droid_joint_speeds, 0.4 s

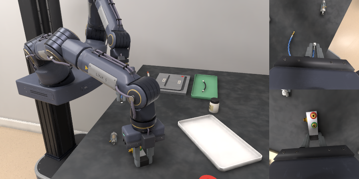R joints 22 67 15 34 -34 76 32, 650 -408 15, 0 0 -100, 66 75 0, 28. L joints -59 59 -24 85 21 34 149, 449 -192 75, 18 -30 -94, -86 -51 0, 12. Torso joints 476. Camera 892 -901 504, -43 80 -43, 88 47 -2

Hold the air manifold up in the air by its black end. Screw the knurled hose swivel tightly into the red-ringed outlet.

[-0.02, -0.07, -0.01, 0.00, 0.02, 0.07, 0.05, 1.00, -0.06, -0.09, -0.06, -0.03, -0.03, 0.13, 0.04, 1.00, 0.000]
